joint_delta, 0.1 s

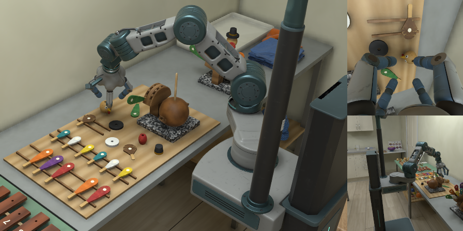R joints 44 -78 40 84 32 45 56, 647 36 113, 29 -25 -92, 62 -69 39, 58, tips 0 -39 158, 39 0 157, 0 39 157, -39 0 157. Torso joints 586. Base. Camera -515 1151 1114, 51 -66 -56, -76 -64 6

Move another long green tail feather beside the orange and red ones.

R538540505476419532609501t500500500i500500500m500500500r500500500
